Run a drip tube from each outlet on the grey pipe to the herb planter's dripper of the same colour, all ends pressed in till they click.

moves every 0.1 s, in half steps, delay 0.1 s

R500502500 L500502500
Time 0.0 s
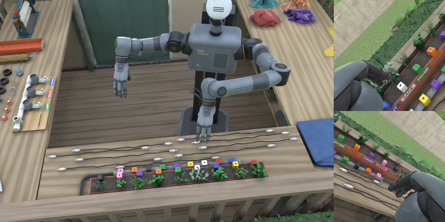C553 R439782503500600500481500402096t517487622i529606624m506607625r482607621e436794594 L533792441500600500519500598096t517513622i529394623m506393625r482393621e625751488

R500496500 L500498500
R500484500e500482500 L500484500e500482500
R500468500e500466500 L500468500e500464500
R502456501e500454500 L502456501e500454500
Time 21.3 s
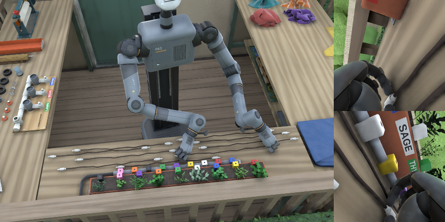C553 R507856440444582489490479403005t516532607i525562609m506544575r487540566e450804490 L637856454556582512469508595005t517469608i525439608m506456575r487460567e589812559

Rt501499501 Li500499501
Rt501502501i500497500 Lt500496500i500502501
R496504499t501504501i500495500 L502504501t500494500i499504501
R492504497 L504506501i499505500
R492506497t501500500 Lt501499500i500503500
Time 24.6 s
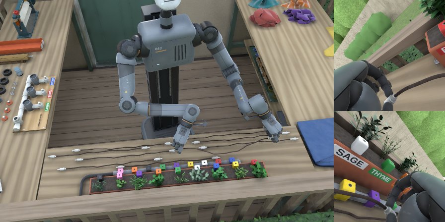C553 R506836439478595480459472413000t515536607i525558609m506545562r486544556e440805492 L628828449522597494444518581000t516465608i525442609m506455563r486456555e587812556

R508460491485514471500 L450470474478482526500
R510462488487514472500 L448476473479482525500
R512464486487516472500 L448478473480484523500
R515468484486516470500 L447478475479484525500
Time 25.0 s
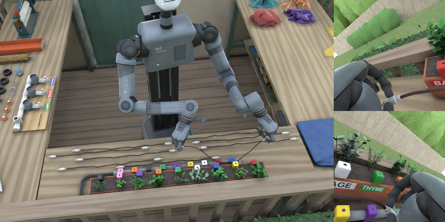C553 R509828436496596472444475421000t515536607i525558609m506545562r486544556e439806492 L617822443505598480430518569000t517465608i525442609m506455563r486456556e580815551

R519472481486514470500 L447480475478484526500
R522476481485514471500 L447482475479484525500e465506484
R523488479485514471500m500500501r500499501 L445480474479484525500e475502486
R526506481485514471500 L445480474479484525500e487500491
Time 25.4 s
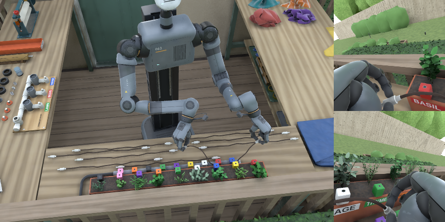C553 R513821432513591461430481431000t515536607i525558609m506545562r486544556e442807493 L605817437491593465420514558000t517465608i525442609m506455563r486456557e572817547

R520524487486516470500t504509497i499489493 L447482475480482527500e492500495
R514534497486516470500t503507498i499490494 L445484474480484527500e498500496
R505540503486514470500 L445486474478484526500e503500499
R501540506485514471500t503507497 L443490475479484525500e494502498
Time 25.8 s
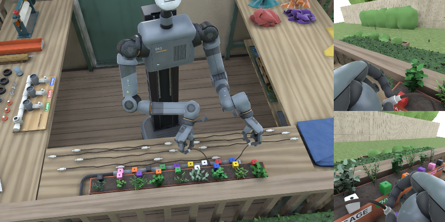C553 R518826429527582450420491441000t516535607i525557609m506545563r486543557e444810497 L593812431479584449411505545000t517465608i525442609m506455563r486456557e570817546

R500538507485514471500 L445498474479484525500e488502500
R500536507486514470500 L448510473478484526500e489504502
R500532507488514471500 L459522478478484526500e491506511
R500530507488514471500e502524542 L470532483478482526500e494508517
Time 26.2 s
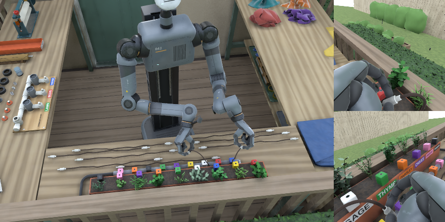C553 R518833430538569439413504450000t516535607i525557609m506545563r486543557e441814503 L581812425472570434406494534000t517465608i525442609m506455563r486456557e568818546

R500526507486516470500e505524547 L480538490479482525500e496510521
R498524506485516471500t503509497i499490493 L489538495479484525500e498510525
R499518504488512478500t503508497 L495532497482488520500e503506521
R499514504 L499526497491494511500e511502512
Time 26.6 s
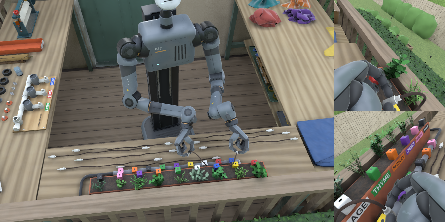C553 R518838431543554428410518459000t516535607i525557609m506545563r486543557e441819512 L577818422470553421405482524000t517465608i525442609m506455563r486456557e567819550

R499512502 L501516498e511498505
R500506500 L500508500e507498500
hold
hold
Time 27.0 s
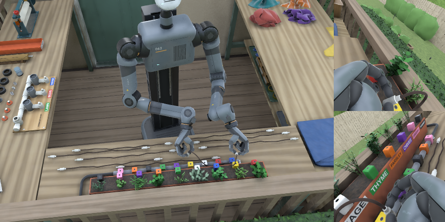C553 R518839431544552427410520460000t516535607i525557609m506545563r486543557e441819513 L577821422470550419405479523000t517465608i525442609m506455563r486456557e568820552

hold
hold
R504502491501500498500 L499504490493496500500
R506504480 L497506479484492502500
R508504477499500497500 L496506473482490502500e490498489
